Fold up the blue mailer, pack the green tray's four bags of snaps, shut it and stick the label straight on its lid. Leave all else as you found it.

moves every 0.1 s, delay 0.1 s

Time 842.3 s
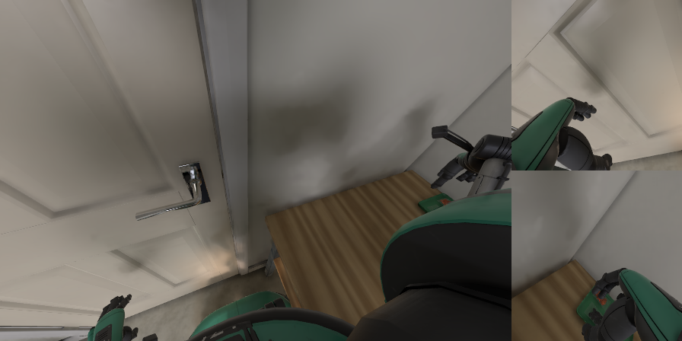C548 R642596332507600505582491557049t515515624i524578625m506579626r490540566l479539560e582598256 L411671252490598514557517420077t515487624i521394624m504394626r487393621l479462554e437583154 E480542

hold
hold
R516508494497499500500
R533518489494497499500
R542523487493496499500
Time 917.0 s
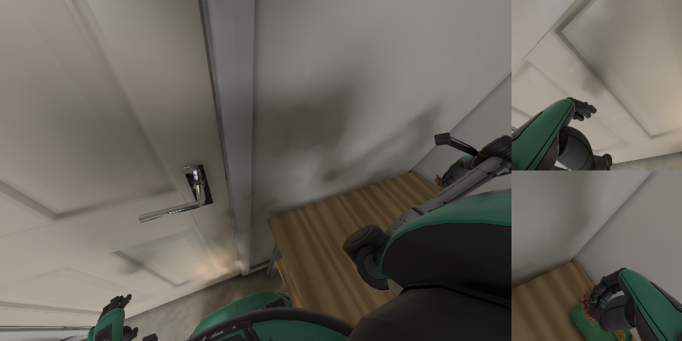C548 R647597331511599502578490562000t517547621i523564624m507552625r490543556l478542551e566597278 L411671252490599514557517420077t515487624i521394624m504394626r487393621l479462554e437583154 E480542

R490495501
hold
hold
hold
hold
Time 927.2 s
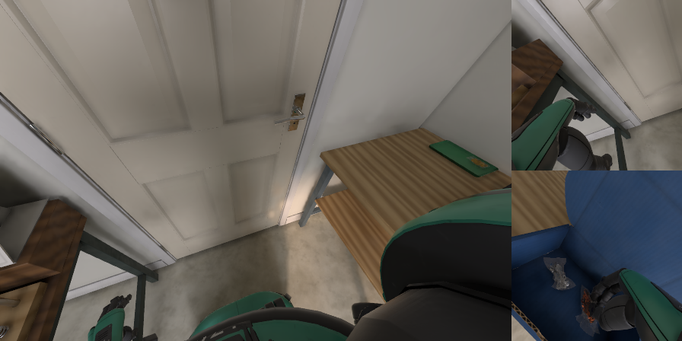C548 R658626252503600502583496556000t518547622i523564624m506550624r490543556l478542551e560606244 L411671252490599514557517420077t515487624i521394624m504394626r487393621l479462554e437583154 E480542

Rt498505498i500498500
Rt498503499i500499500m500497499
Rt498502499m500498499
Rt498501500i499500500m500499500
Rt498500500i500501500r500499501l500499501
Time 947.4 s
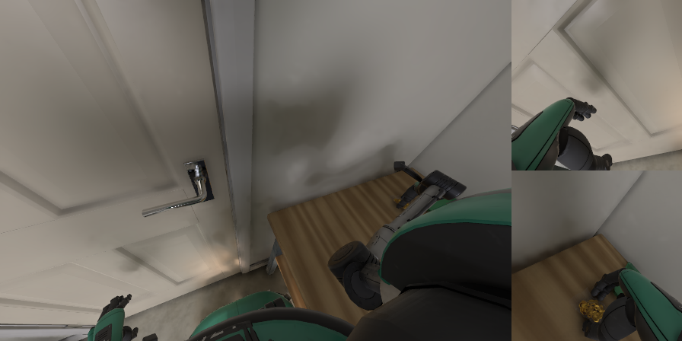C548 R640632335500600500581500559040t515520625i523574626m506575626r490541566l479539559e556602270 L411671252490599514557517420077t515487624i521394624m504394626r487393621l479462554e437583154 E480542

Rt500505500i500494500m500495500
Rt500505500i500494500m500494500
Rt500505500i500493500m500494500
Rt500506500i500493500m500494500
Rt500506499i500493499m500494499
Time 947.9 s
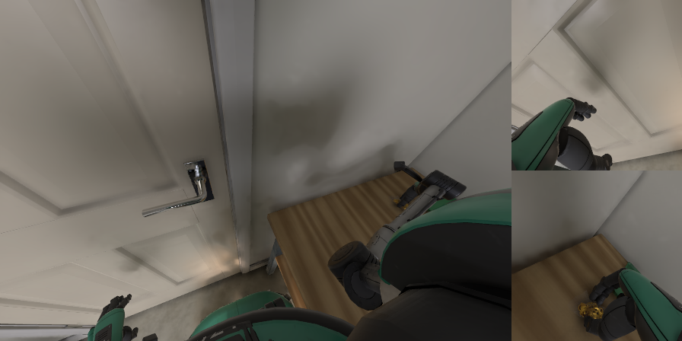C548 R640632335500600500581500559025t515526625i524565626m506566626r490541566l479539559e556602270 L411671252490599514557517420077t515487624i521394624m504394626r487393621l479462554e437583154 E480542

Rt500506499i500493499m500494499
Rt500506500i500494500m500494500
Ri500495500m500495500
Rt500505500i500494500m500495500
Rt500507499i500493499m500494499
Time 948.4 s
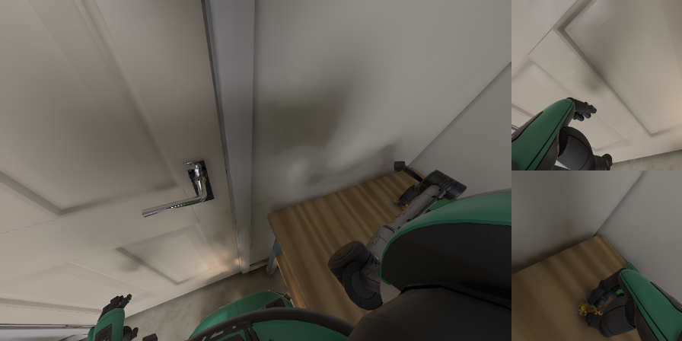C548 R640632335500600500581500559012t515532625i524557626m506559626r490541566l479539559e556602270 L411671252490599514557517420077t515487624i521394624m504394626r487393621l479462554e437583154 E480542

Rt500508499i500493499m500494499
Ri499493498m500494499
Rt500507500m500495500
Rt500502499i499495499m500494500
Rm499494500
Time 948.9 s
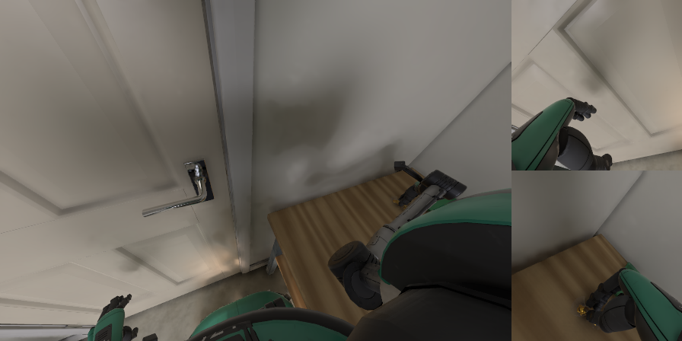C548 R640632335500600500581500559001t515536626i525551625m507553626r490541566l479539559e556602270 L411671252490599514557517420077t515487624i521394624m504394626r487393621l479462554e437583154 E480542

Rt500510497i499497499m499497498
Rt501517495i498496498m499495496r500500498l500500498
Rt502522493i497494497m499493495r500500497
Ri497492497r500500497l500500497
Rr500500497
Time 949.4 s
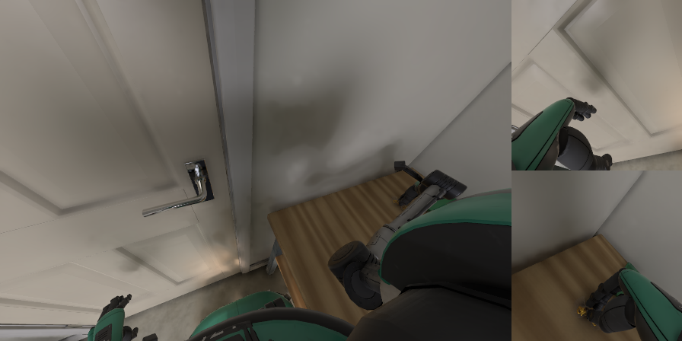C548 R640632335500600500581500559000t515537625i524551626m506551626r490541564l479539558e556602270 L411671252490599514557517420077t515487624i521394624m504394626r487393621l479462554e437583154 E480542

Rr500500497l501501498
Rr500500497l501501498
Rr500500497l500501498
Rl500500498
Rr500501497l500500498
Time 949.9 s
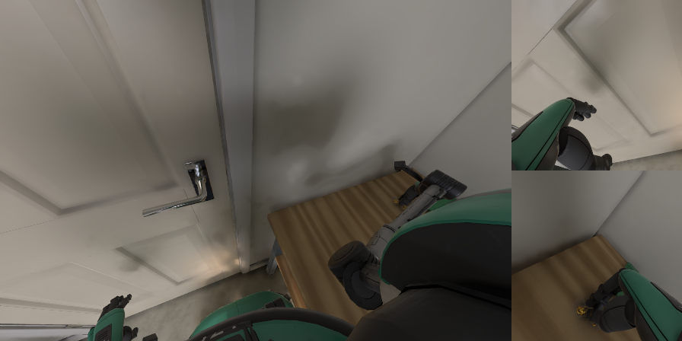C548 R640632335500600500581500559000t516537625i524552626m506551626r490541559l479541554e556602270 L411671252490599514557517420077t515487624i521394624m504394626r487393621l479462554e437583154 E480542

Rl500501498
Rl500501498
Rr499501499
Rr499501499
R500499500
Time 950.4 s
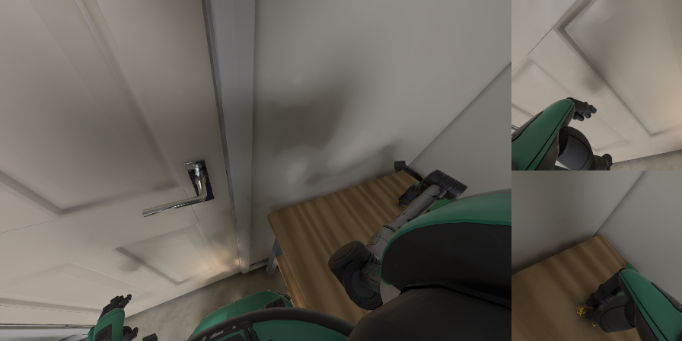C548 R640632335500600500581500559000t516537625i525552626m506551625r490542557l478541551e556602270 L411671252490599514557517420077t515487624i521394624m504394626r487393621l479462554e437583154 E480542

R500497500r500501499
R500494501
R500490501
R500487500
R501486500
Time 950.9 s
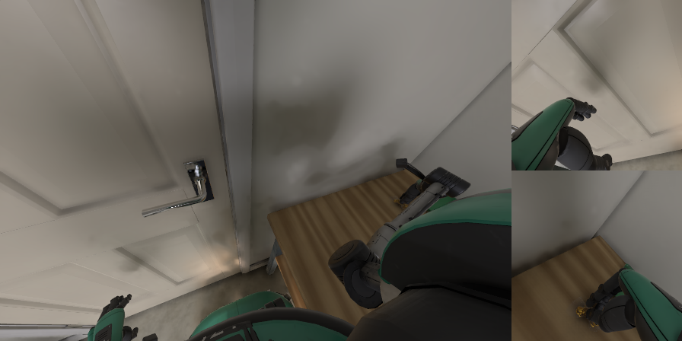C548 R640629335500600500581500559000t517537625i525552626m506550625r490543556l478541551e556602270 L411671252490599514557517420077t515487624i521394624m504394626r487393621l479462554e437583154 E480542

R502484499
R502481498
R503478497e504497507
R503479496e505496508
R502486497
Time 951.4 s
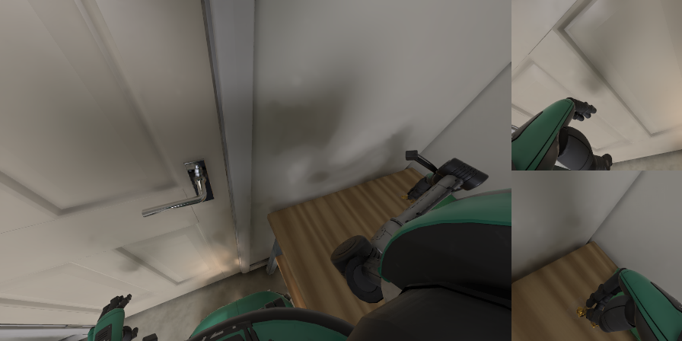C548 R641619334500600501581500558000t517537625i525552626m506550625r490543556l478541551e558601273 L411671252490599514557517420077t515487624i521394624m504394626r487393621l479462554e437582154 E480542

hold
hold
R500500500
hold
B499502500
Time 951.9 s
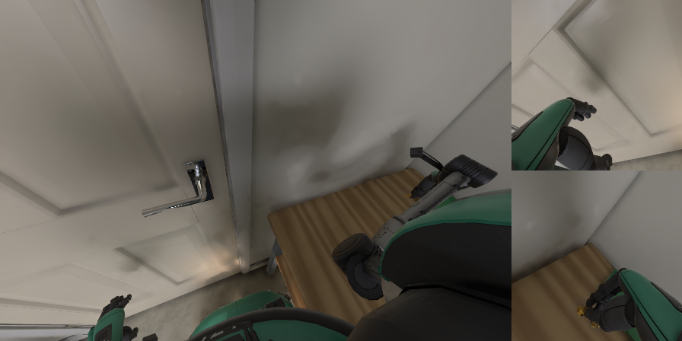C548 R642617334500600500581500558000t517538625i525552626m506550625r490543556l478541551e559600274 L411671252490599514557517420077t515487624i521394624m504394626r487393621l479462554e437583154 E480542

B496506500
B493512500
B490517500
B487522500
R499498499t499518494 B484526500
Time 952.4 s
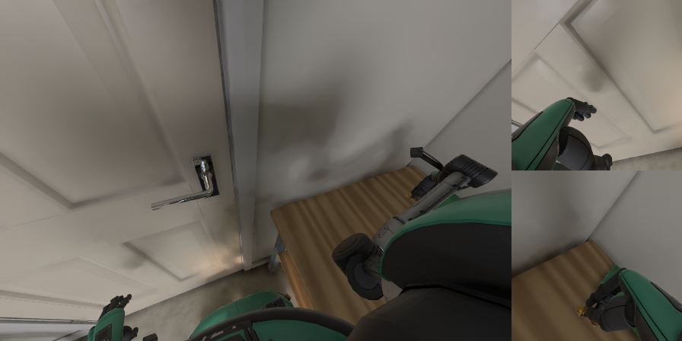C548 R642617333500600500581500558000t518539625i525552626m506550625r490543556l478541551e559600274 L411671252490599514557517420077t515487624i521394624m504394626r487393621l479462554e437583155 E480542

B481530500
B479534500
B477538500
B475541500
B473543500
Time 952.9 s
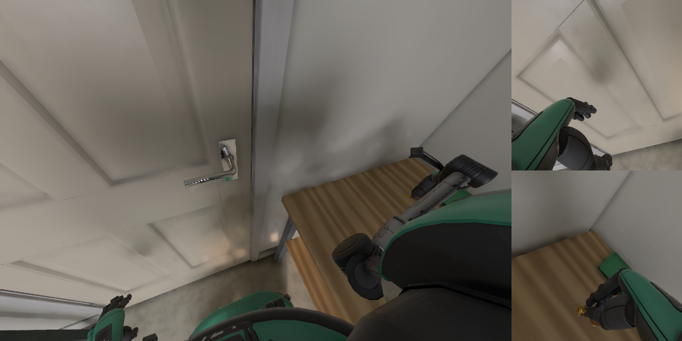C548 R642617333500600500581500558000t518540625i525553626m506551625r490543556l478541551e560600275 L411671252490599514557517420077t515487624i521394624m504394626r487393621l479462554e438583155 E480542

B472545500
B472546500
B471548500
B470548500
B470548500
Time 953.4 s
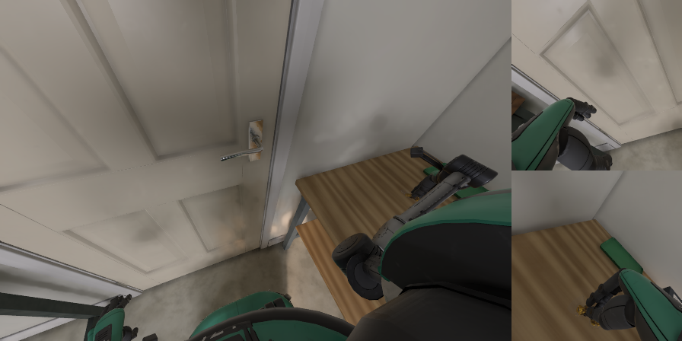C548 R642617333500600500581500558000t518540625i525553627m506551626r490543556l478541551e561600276 L411671252490599514557517420077t515487624i521394624m504394626r487393621l479462554e438582156 E480542

B471547500
B472547500
B473545500
B474542500
B476539500
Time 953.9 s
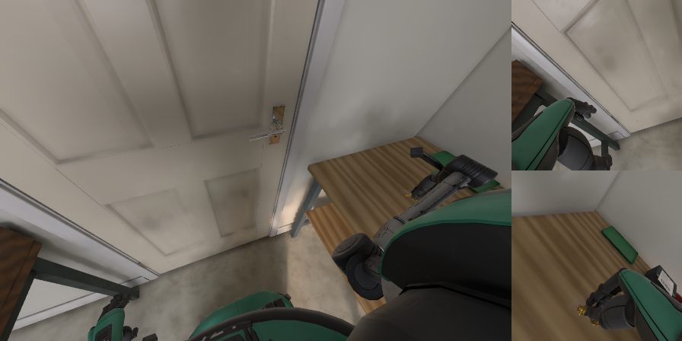C548 R642617334500600500581500558000t518541625i525554627m506551626r490543556l478541551e561600276 L411671252490599514557517420077t515487624i521394624m504394626r487393621l479462554e438583156 E480542

B478537500
B480533500
B482529500
B485524500
B488520500
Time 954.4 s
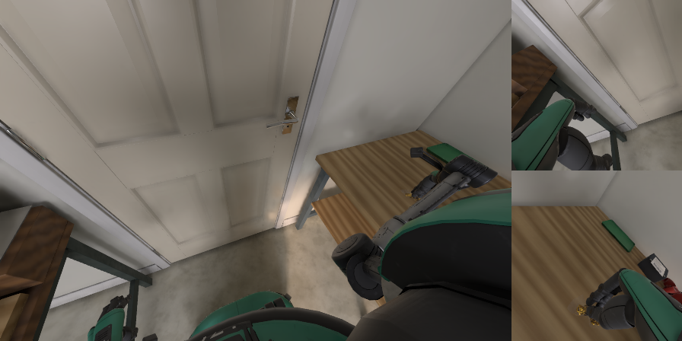C548 R642617334500600500581500558000t518542625i525554627m506551626r490543556l478541551e560600275 L411671252490598514557517420077t515487624i521394624m504394626r487393621l479462554e438583155 E480542

B491515500
B493510500
B496505500
hold
hold
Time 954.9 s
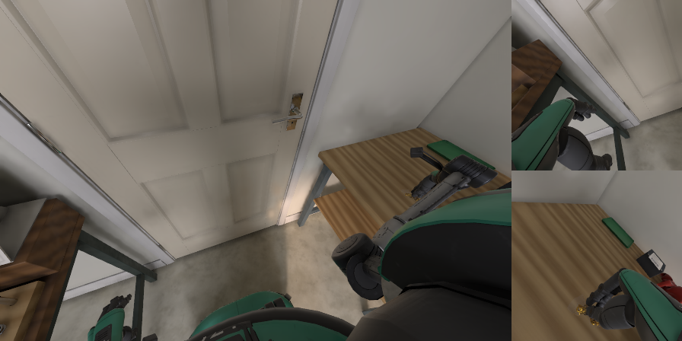C548 R642617334500600500581500558000t519542625i526554627m506551626r490543556l478541551e559600274 L411671252490598514557517420077t515487624i521394624m504394626r487393621l479462554e437583154 E480542

hold
hold
hold
hold
hold
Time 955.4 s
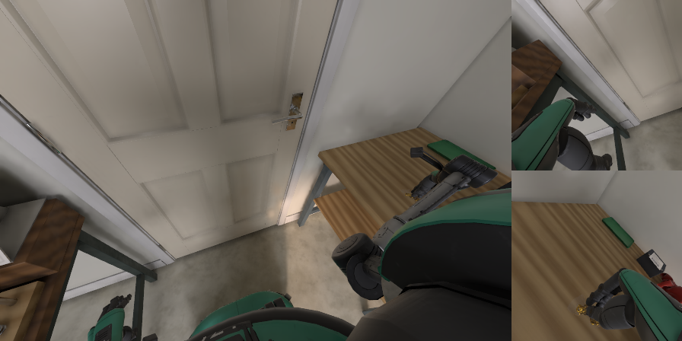C548 R642617334500600500581500558000t518541625i526554627m506551626r490543556l478541551e559600274 L411671252490598514557517420077t515487624i521394624m504394626r487393621l479462554e437583154 E480542

hold
hold
hold
hold
R491491481501499498500
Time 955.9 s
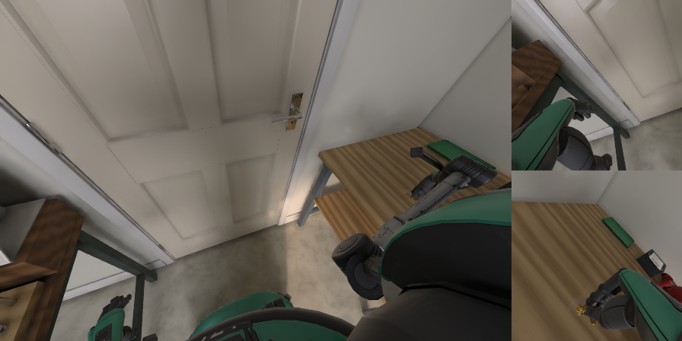C548 R642617334500600500581500558000t518542625i525554627m506551626r490543556l478541551e559600274 L411671252490599514557517420077t515487624i521394624m504394626r487393621l479462554e437583154 E480542

R483482461502499496500
R480477449503499495500
R484478447503499496500e485511463
R493483446502499498500e502510450
R502488445500499499500e516507440
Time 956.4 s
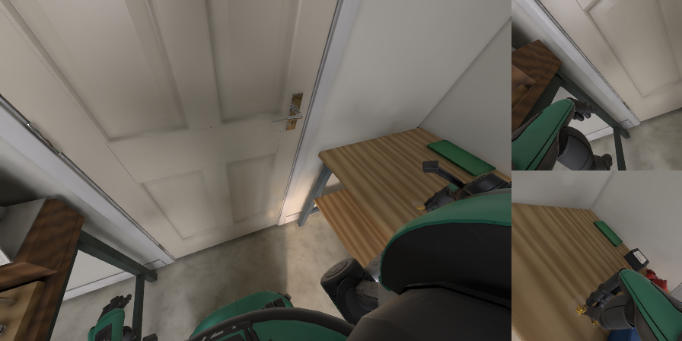C548 R635609316506600505580492559000t518542625i526554627m506552626r490543556l478541551e551605262 L411671252490599514557517420077t515487624i521394624m504394626r487393621l479462554e437583154 E480542

R510491445e515502451
R515494444e509500468
R517496445500500501500e504499487
R517499448e501500505
R515510457499500501500e495500518
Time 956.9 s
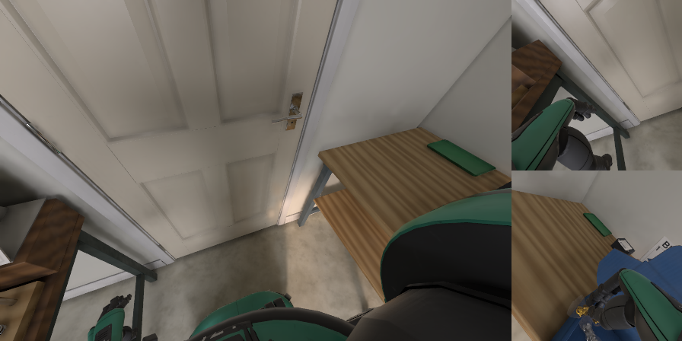C548 R640605285507600505579492560000t515542624i525553627m506555627r490543556l478541551e555606242 L411671252490598514557517420077t515487624i521394624m504394626r487393621l479462554e437583154 E480542

R513524467e491500522
R509534480e487500524
R506536490e485499527
R503531497e487497526
R501525500e490496523
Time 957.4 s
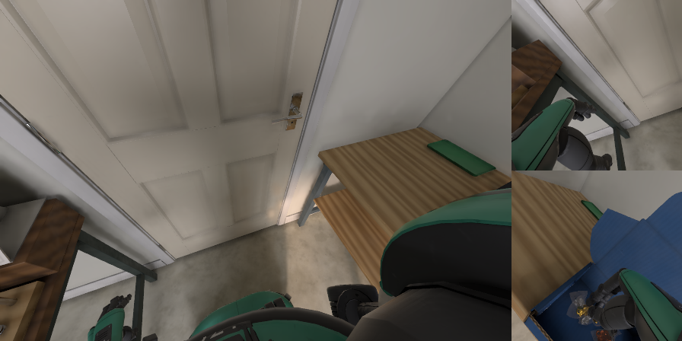C548 R646619272506600505579493560000t515542624i525553627m506555627r490543556l478541551e550606253 L411671252490598514557517420077t515487624i521394624m504394626r487393621l479462554e437583154 E480542

R500522501e492496521
R500520501e494496519
R500512501e497498512
Re499499504
hold
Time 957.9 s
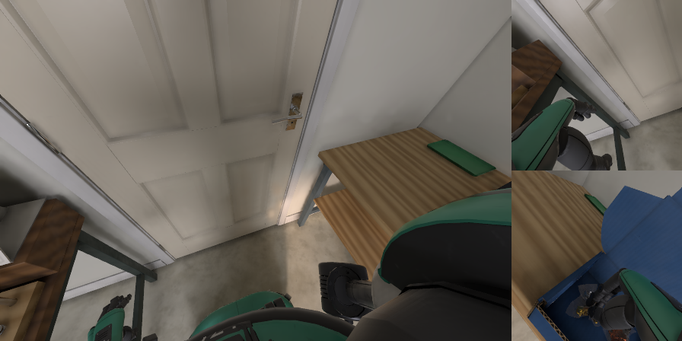C548 R646628272506600504579493560000t515542624i525553627m506554627r490543556l478541551e547605262 L411671252490598514557517420077t515487624i521394624m504394626r487393621l479462554e437583154 E480542

hold
hold
hold
hold
hold
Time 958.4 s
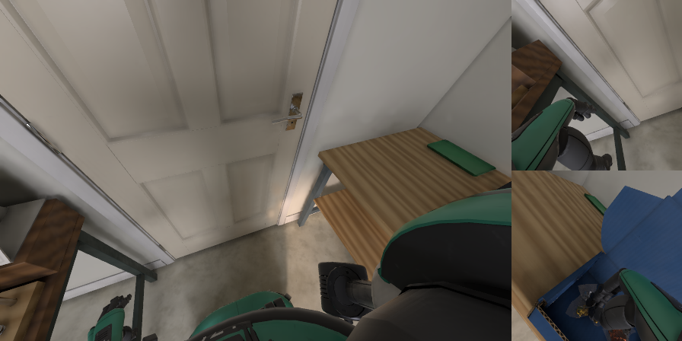C548 R646628272506600504579493560000t515542624i525553626m506555627r490543556l478541551e547605263 L411671252490599514557517420077t515487624i521394624m504394626r487393621l479462554e437583154 E480542

hold
hold
hold
hold
hold
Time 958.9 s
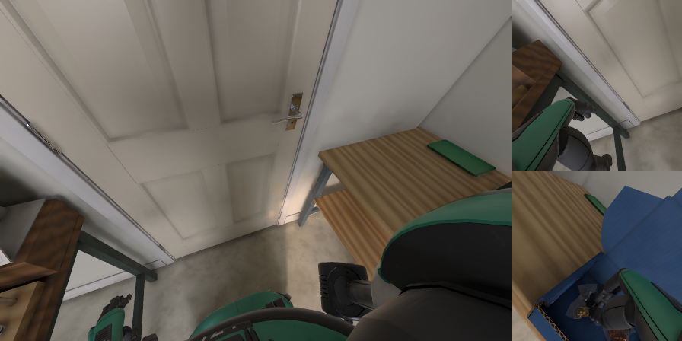C548 R646628272506600504579493560000t514542624i525552626m506555628r490543556l478541551e547605263 L411671252490599514557517420077t515487624i521394624m504394626r487393621l479462554e437583154 E480542

hold
hold
hold
hold
hold
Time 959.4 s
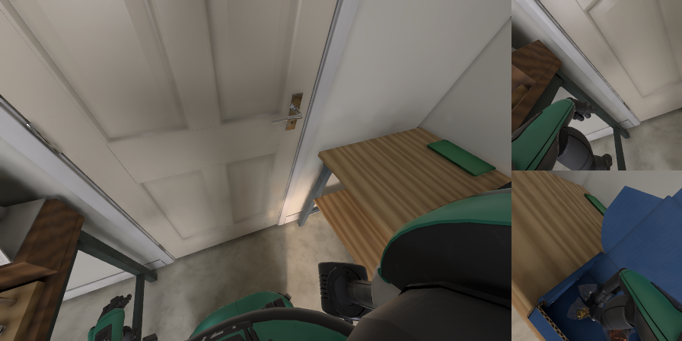C548 R646628272506600504579493560000t514544624i525552626m506556628r490543556l478541551e547605263 L411671252490599514557517420077t515487624i521394624m504394626r487393621l479462554e437583154 E480542

hold
hold
hold
hold
hold
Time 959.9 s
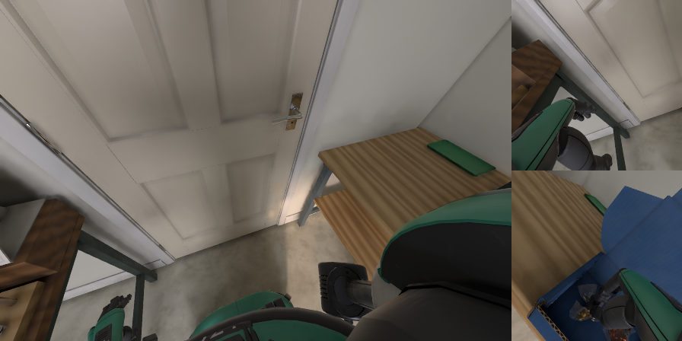C548 R646628272506600504579493560000t513545623i523547625m506558629r490543556l478541551e547605263 L411671252490599514557517420077t515487624i521394624m504394626r487393621l479462554e437583154 E480542

hold
hold
hold
hold
hold
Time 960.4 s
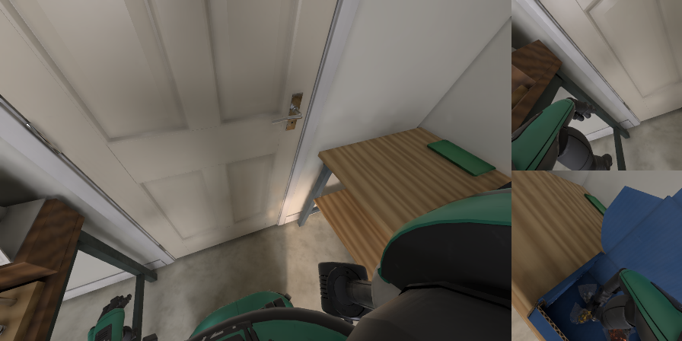C548 R646628272506600504579493560000t512546623i523546624m506558629r490543556l478541551e547605263 L411671252490599514557517420077t515487624i521394624m504394626r487393621l479462554e437583154 E480542

hold
hold
hold
hold
hold
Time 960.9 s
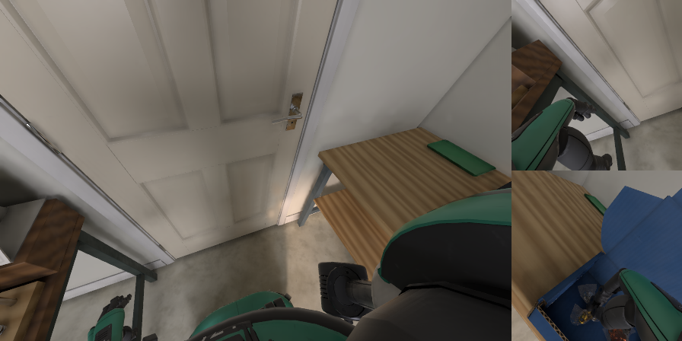C548 R646628272506600504579493560000t512546623i523545624m506558629r490543556l478541551e547605263 L411671252490599514557517420077t515487624i521394624m504394626r487393621l479462554e437583154 E480542

hold
hold
hold
hold
hold
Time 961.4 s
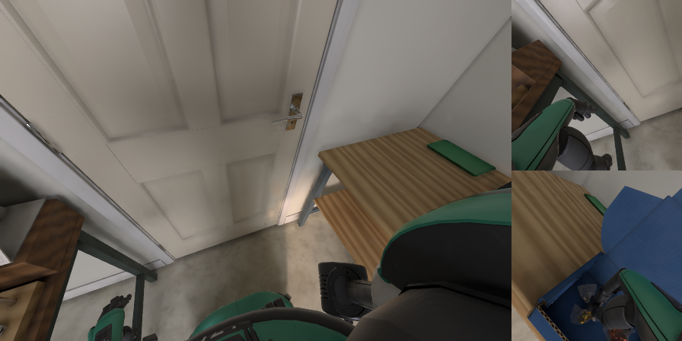C548 R646628272506600504579493560000t512546623i523545624m506558629r490543556l478541551e547605263 L411671252490599514557517420077t515487624i521394624m504394626r487393621l479462554e437583154 E480542

hold
hold
hold
hold
hold
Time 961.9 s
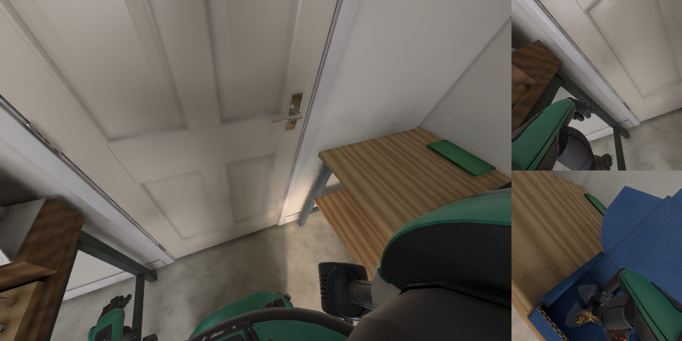C548 R646628272506600504579493560000t512547623i523545624m506553627r490543556l478541551e547605263 L411671252490599514557517420077t515487624i521394624m504394626r487393621l479462554e437583154 E480542

hold
hold
hold
hold
hold
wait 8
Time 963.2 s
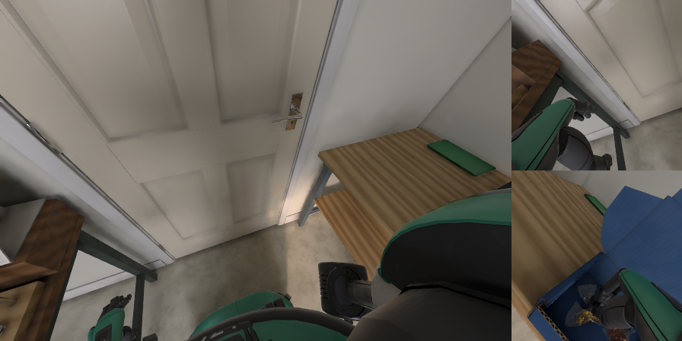C548 R646628272506600504579493560000t513547623i523546624m506553627r490543556l478541551e547605263 L411671252490599514557517420077t515487624i521394624m504394626r487393621l479462554e437583154 E480542

hold
hold
hold
hold
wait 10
R500501500t504509497i499497499e501499505
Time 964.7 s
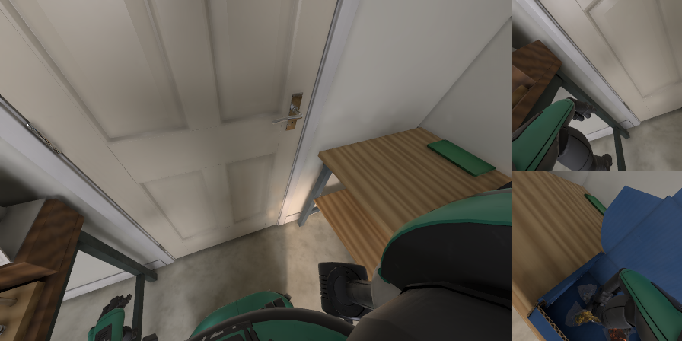C548 R646628272506600504579493560000t513547623i523546624m506553627r490543556l478541551e547605263 L411671252490599514557517420077t515487624i521394624m504394626r487393621l479462554e437583154 E480542

R500502500t503500499i501505501m500498497r500499502l500500501e501498508
Rt502483502i502518502m501513499r500499503l500499503e501498506
Rt502471502i501527501m501521499r500498508l500499505
Rt502472502i501523501m500521500r500499505l500499504
R500497500t501481500i499515499m500512500
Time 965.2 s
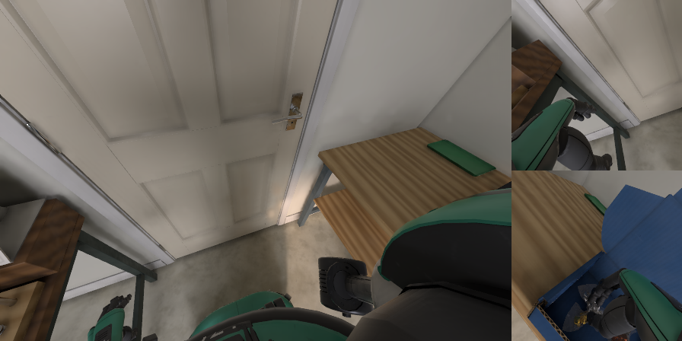C548 R646628272506600504580493560025t515528625i524566626m507569626r490541562l478540555e547604265 L411671252490599514557517420077t515487624i521394624m504394626r487393621l479462554e437583154 E480542

R499484500t500493500r500500502l500500502e506498509
R499470499t500499500e511497511
R499461498t500501500r500500502e515498507
R498459494r500500502l501500501e519499501
R499460484501498500500e524500496
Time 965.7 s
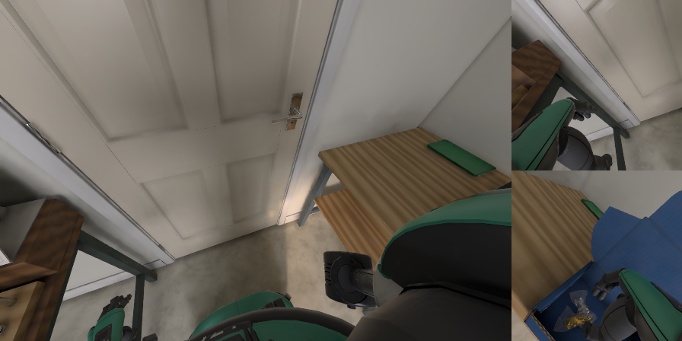C548 R646616272506600504580492560044t515517624i523576625m507577626r490541565l478540558e550603268 L411671252490599514557517420077t515487624i521394624m504394626r487393621l479462554e437582154 E480542

R500463473502495499500e529500491
R503474462503492498500l500499501
R507485453504489497500e531502472
R509492449505487496500e530501462
R509493451504487496500e524501455
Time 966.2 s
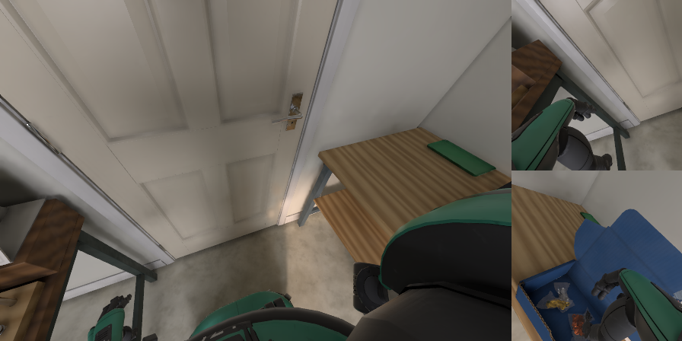C548 R647602254509599509571487569044t515517624i523576625m507577626r490540566l478539559e564604261 L411671252490599514557517420077t515487624i521394624m504394626r487393621l479462554e437583154 E480542

R505495469503492497500e513500467
R502498488
R500500499500500500500
hold
hold
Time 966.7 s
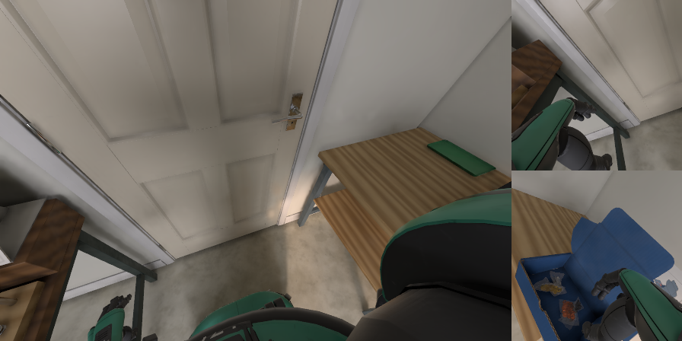C548 R649601244511598514563482576044t515517624i523576625m507577626r490540566l478539559e571604248 L411671252490599514557517420077t515487624i521394624m504394626r487393621l479462554e437583154 E480542

R500500500
hold
hold
R499500501
R499500502 B500500499
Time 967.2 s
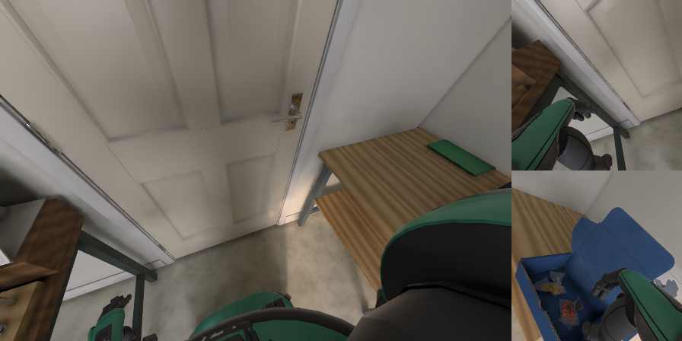C548 R649601244511598514563482575044t515517624i523576625m507577626r490540566l478539559e571604248 L411671252490599514557517420077t515487624i521394624m504394626r487393621l479462554e437583154 E480542

R499500504500499500500 B500500497
R499500505 B499500496
R499500506500499500500 B499500494
R498500508500499500500 B499500493
R498500510500498500500 B499500492
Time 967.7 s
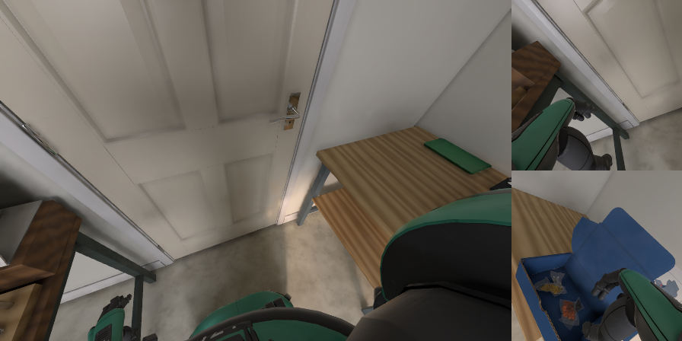C548 R649601246511598514562482576044t515517624i523576625m507577626r490540566l478539559e570604249 L411671252490599514557517420077t515487624i521394624m504394626r487393621l479462554e437583154 E480542

R497500512500498500500 B498499491
R497499512500498500500 B498499489
R496500514500497500500 B498499487
R496500515500497500500 B498500486
R495500517500497500500 B498500486
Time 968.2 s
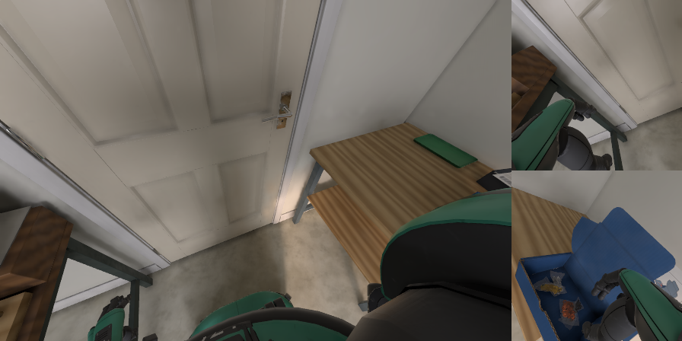C548 R647601253511598514559483579044t515517624i523576625m507577626r490540566l478539559e567604251 L411671252490598514557517420077t515487624i521394624m504394626r487393621l479462554e437583154 E480542

R494499518500497500500 B498500485
R493499519500496500500 B498499483
R494500520500496500500 B497499482
R493501522501496500500e493500510 B497499481
R492500522501496500500e493500511 B497499480
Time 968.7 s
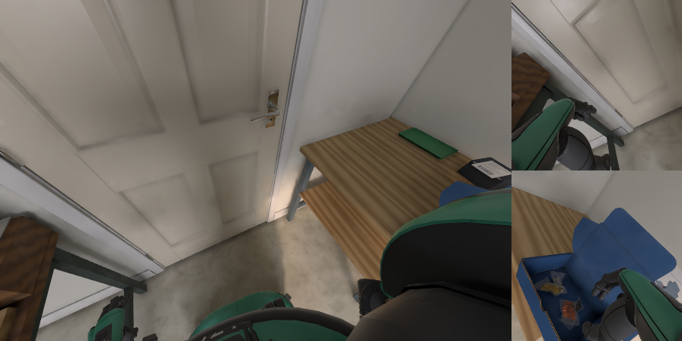C548 R644601263510599514554483583044t515517624i523576625m507577626r490540566l478539559e564605254 L411671252490599514557517420077t515487624i521394624m504394626r487393621l479462554e437583153 E480542

R491499523500496500500 B497499479
R490499524500496500500 B497499478
R490500525500496500500 B497499477
R489500525500495500500 B497499477
R488500526500495501500 B496500477
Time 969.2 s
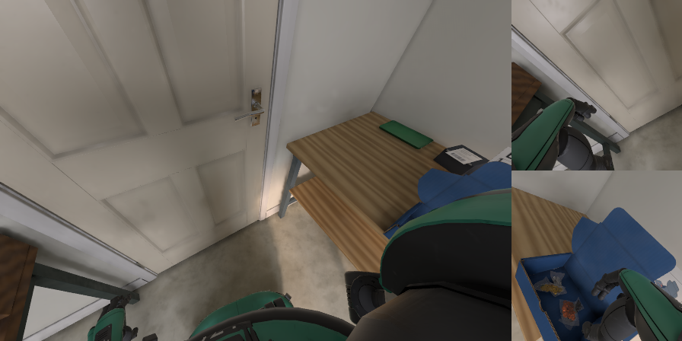C548 R639601275509598515548483586044t515517624i523576625m507577626r490540566l478539559e560605259 L411671252490599514557517420077t515487624i521394624m504394626r487393621l479462554e437582153 E480542

R487500526500495501500 B496499476
R487500526501495500500 B496499475
R487500526501495500500e489499509 B497499475
R486500527500495500500e489498509 B496499475
R484499527500494500500e489498508 B496499474
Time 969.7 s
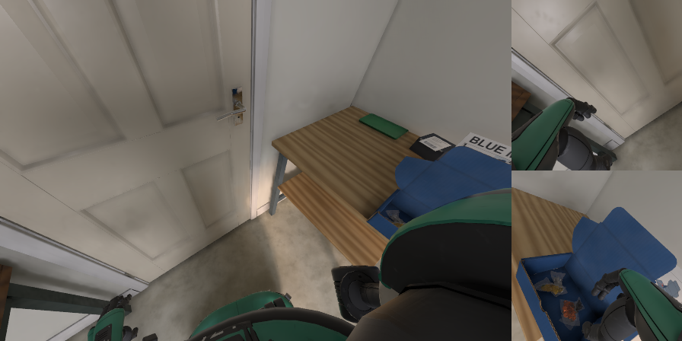C548 R632601289507598516540483590044t515517624i523576625m507577626r490540566l478539559e554605262 L411671252490598514557517420077t515487624i521394624m504394626r487393621l479462554e437583153 E480542

R484500526500494500500 B496499474
R484500526500495500500 B497499474
R483499526500495500500 B496499474
R483500526501495500500 B496499474
R482500525501495500500 B496499474
